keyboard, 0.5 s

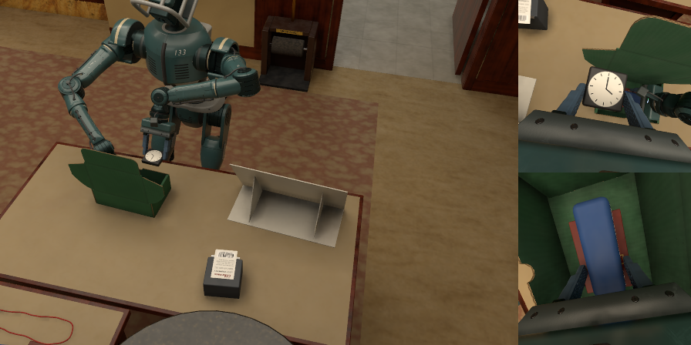R -488 1440 1296, 27 96 -8, -29 1 -96, 66. L -343 1211 1263, -15 87 -48, -96 0 29, 67. Base. Camera 1470, 2 72 70, 100 -2 0

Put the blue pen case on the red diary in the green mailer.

R> a12 r44 s1 k5 e10 l4 z5 L> x6
